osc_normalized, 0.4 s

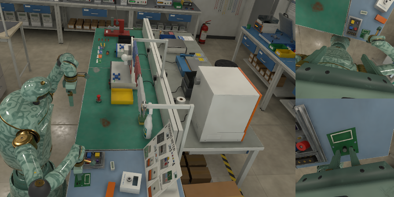R 379 -269 842, 1 1 -100, 3 -100 -1, 28. L 345 -48 1255, 0 0 -100, 0 -100 0, 110. Base. Camera 554 -1221 2107, 15 80 -58, 99 -12 9

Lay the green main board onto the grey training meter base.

[-0.002, -0.001, -0.130, 0.000, 0.000, 0.000, 0.50, 0.000, 0.000, 0.000, 0.000, 0.000, 0.000, -1.00, 0.000, 0.000, 0.000]
